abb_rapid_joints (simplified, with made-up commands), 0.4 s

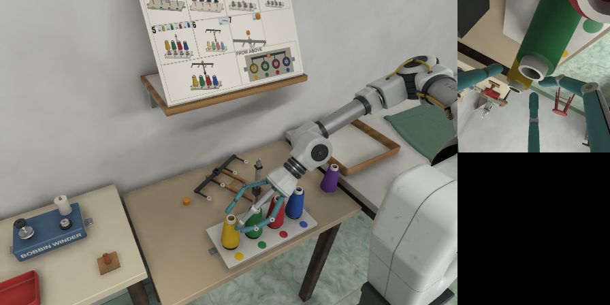R joints 87 38 -117 115 -87 17 64, 366 127 116, -1 75 -66, -100 0 1, 49, tips 0 -60 200, 14 8 200, -14 8 200. Torso joints 345. Camera -61 409 787, 68 -38 -63, -48 -88 2
MoveAbsJ [87.0,38.1,-117.3,114.9,-86.8,17.4,64.3], v10, fine, tool0;
g_MoveTo 48.6;
Set_thumb [0.0,-60.4,199.6];
Set_index [13.9,7.6,199.9];
Set_middle [-13.6,8.0,199.7];
Set_torso [345.1];

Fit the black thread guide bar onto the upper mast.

MoveAbsJ [86.8,37.8,-104.4,129.1,-118.9,31.3,101.4], v200, fine, tool0;
g_MoveTo 48.9;
Set_thumb [0.0,-60.7,199.8];
Set_index [14.0,7.8,199.7];
Set_middle [-13.7,8.2,199.7];
Set_torso [345.9];
